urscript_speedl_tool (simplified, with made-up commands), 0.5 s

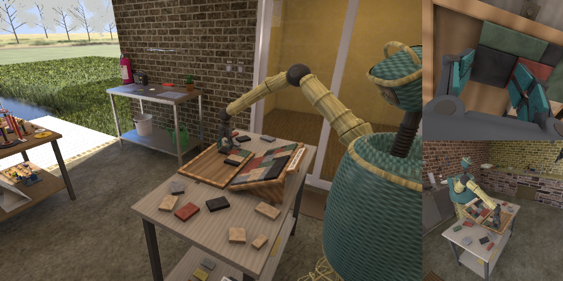R 83 705 1371, 0 100 0, 85 0 -53, 68. Base. Camera 756, -1 43 90, 100 1 0

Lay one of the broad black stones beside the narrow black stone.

speedl(in_tool([0.085, 0.008, -0.044, 0.00, 0.00, 0.23]), a=5)
rq_move(75)
set_base([0.000, 0.000, 0.000])
